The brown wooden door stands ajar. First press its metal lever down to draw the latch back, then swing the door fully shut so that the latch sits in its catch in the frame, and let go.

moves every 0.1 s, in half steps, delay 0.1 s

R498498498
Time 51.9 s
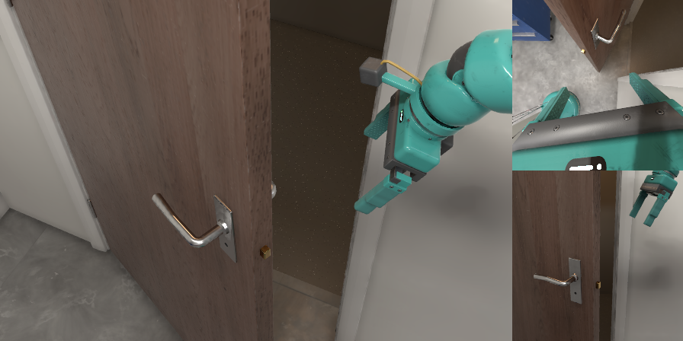C553 R532676382458590511519497598110e592638335

R497502495
R499512496e500514502
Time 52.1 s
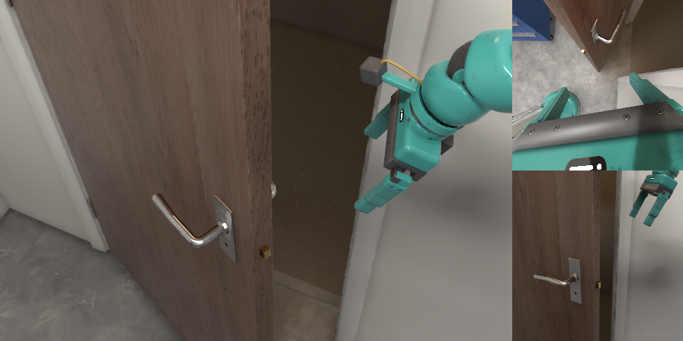C553 R532676382458590511519497598110e592639335

R499524496e502526502
R498534498e502538502
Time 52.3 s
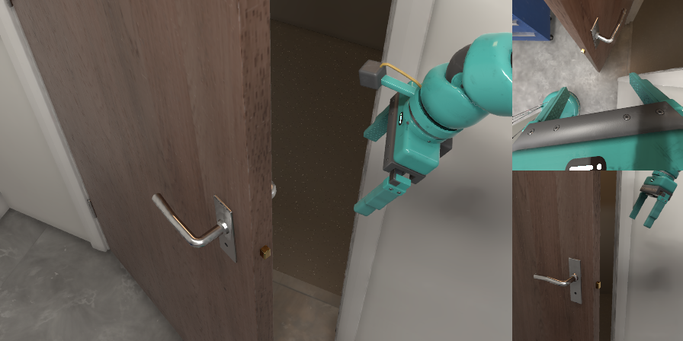C553 R532680381458590511519497598110e592641335

R498544498e500546502
R498552498e500550498
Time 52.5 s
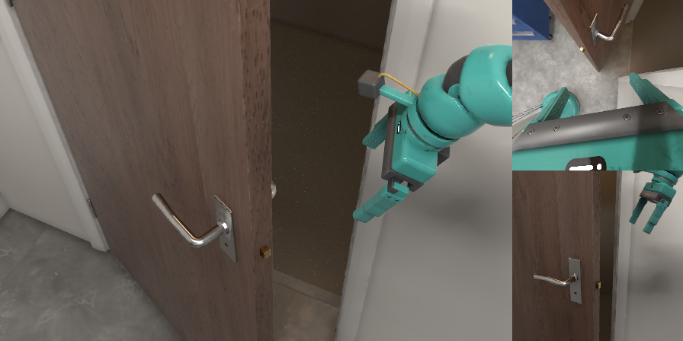C553 R532685382458590511519497598110e592646335

R499548496e502546500
R499540496e502544500
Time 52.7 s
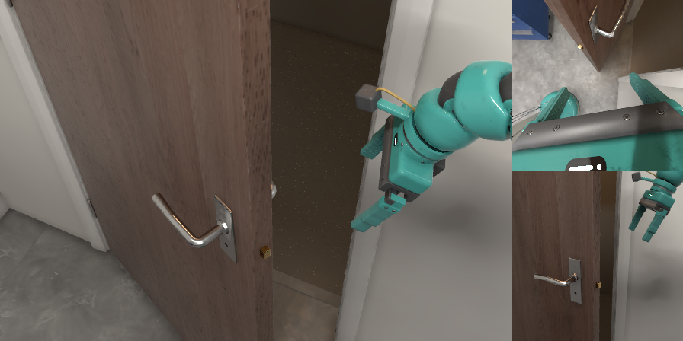C553 R532689381458590511519497598110e592651335

R500542498e502544502
R500538498e502540502
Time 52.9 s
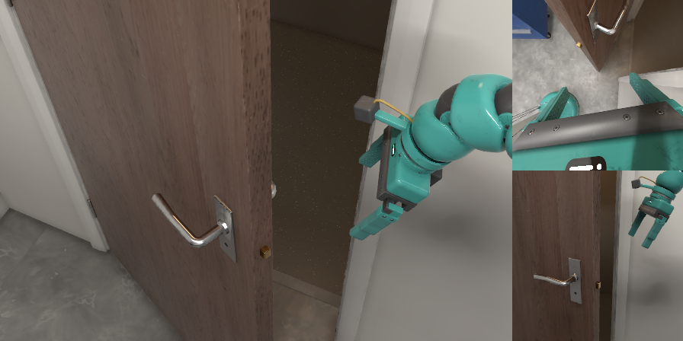C553 R532695381458590511519497598110e592656335

R498536498e500538502
R498534498e500538502
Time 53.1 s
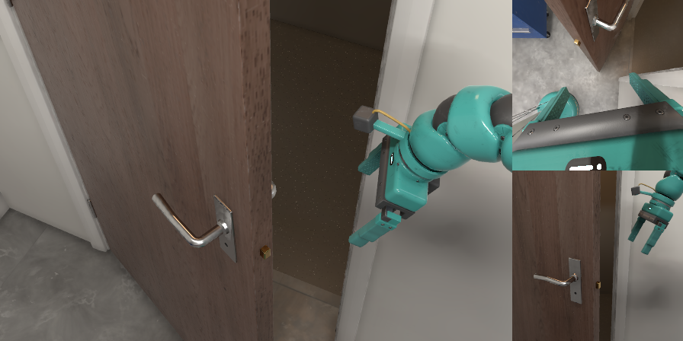C553 R532699381458590511519497598110e592660335

R498538498e500540502
R500534498e502536502
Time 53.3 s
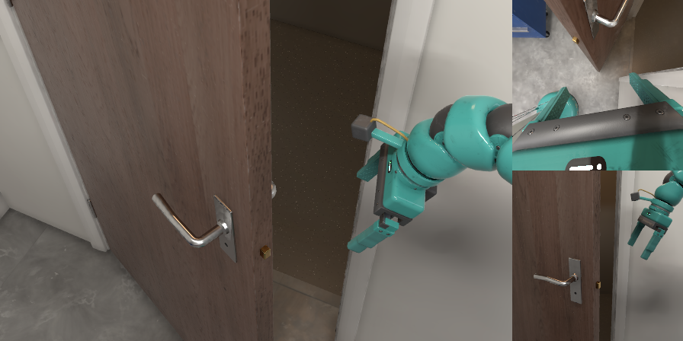C553 R532702382458590511519497598110e592664335

R498530498e502534502
R498538498e502540502
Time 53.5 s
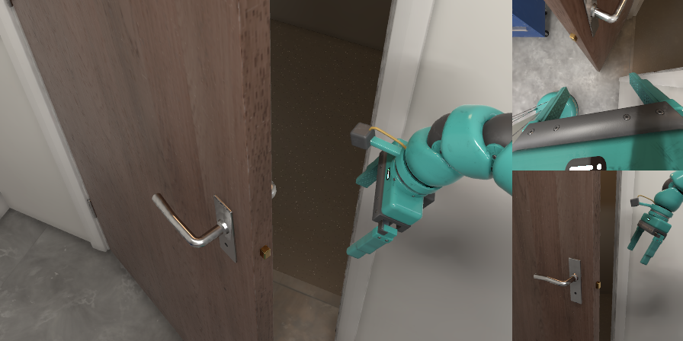C553 R532707382458590511519497598110e592668335

R499542496e500546502
R499540496e500544502
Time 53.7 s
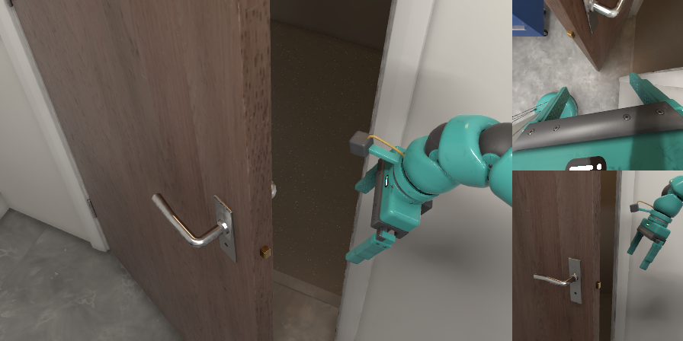C553 R532710382458590511519497598110e592672335

R498538498e500540502
R498534498e500536502
